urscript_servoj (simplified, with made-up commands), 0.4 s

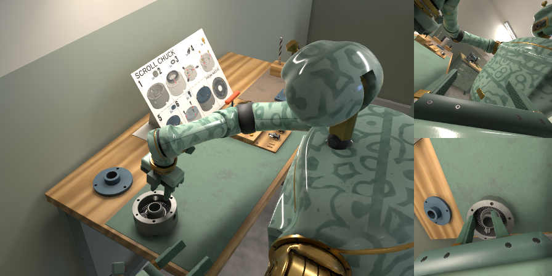R joints 67 22 -67 100 100 -134 38, 497 -99 92, 22 -11 -97, -95 21 -23, 36. L joints 24 48 -41 106 -57 91 -94, 301 109 175, -41 -89 21, -75 46 47, 110. Torso joints 344. Base. Camera 51 568 897, 32 -72 -62, -92 -39 -2
right: servoj([1.1739, 0.3781, -1.1651, 1.7480, 1.7409, -2.3377, 0.6657])
right: rq_move(171)
left: servoj([0.4228, 0.8298, -0.7166, 1.8565, -0.9923, 1.5925, -1.6365])
left: rq_move(0)
set_torso([0.344])
set_base([0.000, 0.000, 0.0000])

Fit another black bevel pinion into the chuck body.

right: servoj([1.0341, 0.6639, -1.0599, 2.0448, 1.7599, -2.3476, 0.3373])
